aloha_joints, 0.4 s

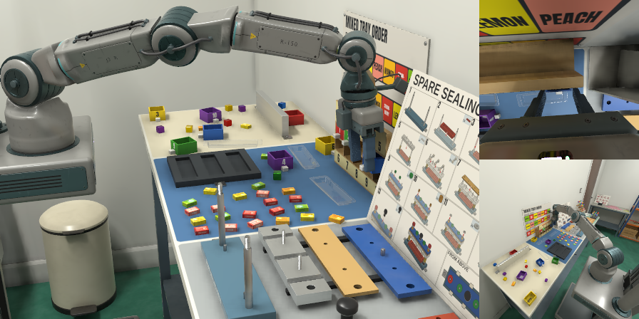R joints 35 69 19 33 -16 75 -27, 704 -355 92, 9 0 -100, 4 -100 0, 53. Torso joints 505. Base. Camera 205 -1472 558, 20 91 -36, 97 -22 -3
[0.604, 1.203, 0.330, 0.567, -0.274, 1.315, -0.473, 0.48, 0.505, 0.000, 0.000, 0.000]

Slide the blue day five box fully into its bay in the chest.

[0.608, 1.192, 0.331, 0.590, -0.273, 1.304, -0.471, 0.48, 0.505, 0.000, 0.000, 0.000]
